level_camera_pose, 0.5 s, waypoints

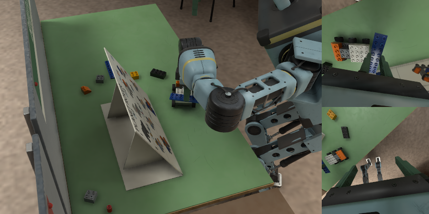R 151 715 1373, 0 100 0, 20 0 98, 110. L 104 888 1008, 1 100 0, -21 0 -98, 25. Base. Camera 981, 0 69 73, 100 -1 0
R538679593500600500520500598110 L526722502501600500479500402025 B500500500

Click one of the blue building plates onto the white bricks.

L524724512500600501496501400000
